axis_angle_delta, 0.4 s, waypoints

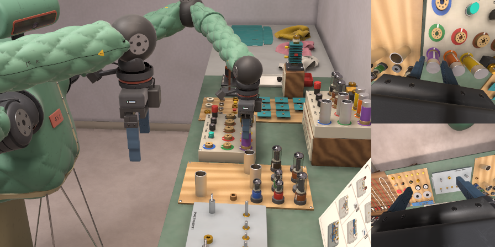R 508 -539 347, 0 0 -100, 0 100 0, 110. L 746 24 92, 1 0 -100, 13 99 0, 41. Base. Camera 676 -1408 793, -8 90 -42, 100 7 -3

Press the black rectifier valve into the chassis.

right position: -0.1 0.0 0.0
left position: 0.8 -0.8 4.8; rotation: 0.01 0.01 1.00 4.0
base: 0.0 0.0 0.0
